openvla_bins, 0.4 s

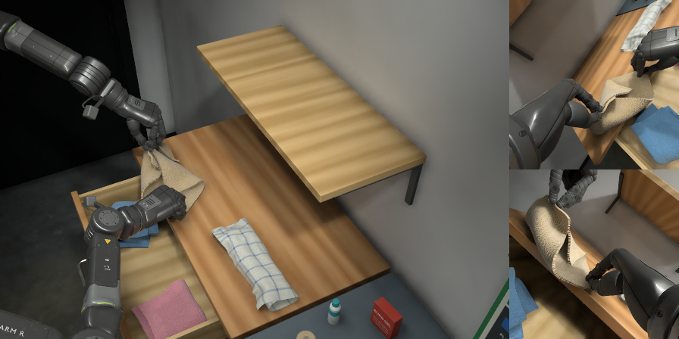R -185 98 1334, 38 35 86, 57 -82 7, 0, tips 15 45 123, 24 48 125, 7 49 125, -10 43 56, -22 42 51. L -256 -59 1384, 6 73 68, -100 3 6, 0, tips 14 -36 125, 24 -47 125, 7 -52 127, -10 -43 56, -22 -42 51. Base. Camera 1771, -1 -73 -68

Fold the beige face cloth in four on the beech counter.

128 128 128 128 128 128 1 128 128 128 128 128 128 128 128 128 128 128 128 128 128 128 121 123 140 126 158 101 0 128 128 128 128 128 128 128 128 128 128 128 128 128 128 128 128 128 128
